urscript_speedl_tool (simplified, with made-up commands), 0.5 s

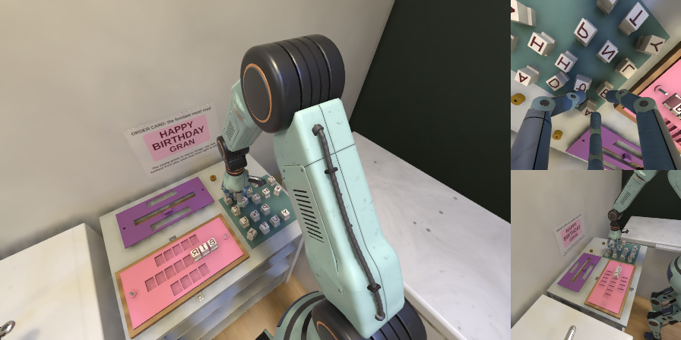R -64 641 460, 0 100 0, -73 0 -69, 35, tips 0 -25 146, 22 13 147, -22 12 147. Base. Camera 1544, 0 73 68, 100 0 0

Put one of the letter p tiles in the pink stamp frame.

speedl(in_tool([-0.010, -0.053, 0.037, 0.01, 0.00, -0.28]), a=5)
rq_move(193)
set_thumb([0.000, 0.000, 0.000])
set_index([0.000, 0.000, 0.000])
set_middle([0.000, 0.000, 0.000])
set_base([0.000, 0.000, 0.000])
